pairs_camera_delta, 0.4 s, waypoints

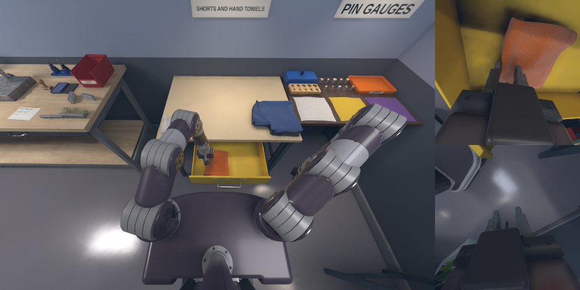R 417 202 800, 0 55 84, 55 -70 46, 35. L -59 104 968, 13 56 82, 99 -6 -12, 32. Base. Head 0 58. Camera 1592, 0 -53 -85

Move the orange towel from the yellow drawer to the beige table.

R: position x=+0 y=+0 z=+0 | L: position x=+8 y=-22 z=-40 rotation rx=+0.9 ry=-2.7 rz=+1.7 | base forward=+0 left=+0 turn_left=+0.0
